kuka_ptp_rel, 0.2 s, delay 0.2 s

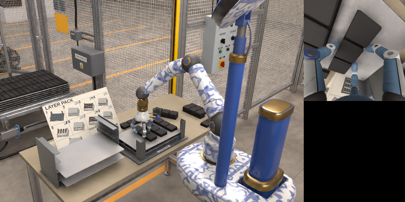R joints 22 49 36 97 -37 47 -59, 551 36 862, 0 0 -100, -1 100 0, 66, tips 0 -49 147, 32 20 146, -31 19 146. Torso joints 553. Base. Camera -571 1030 1773, 66 -62 -43, -68 -73 1

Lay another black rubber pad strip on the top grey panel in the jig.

PTP_REL {A1 4.35, A2 -3.99, A3 1.64, A4 1.15, A5 2.64, A6 2.24, A7 -2.75}
GRIP(80.4)
SET_thumb({thumb_x 0.0, thumb_y 3.2, thumb_z 0.0})
SET_middle({middle_x 1.2, middle_y -0.8, middle_z -0.1})
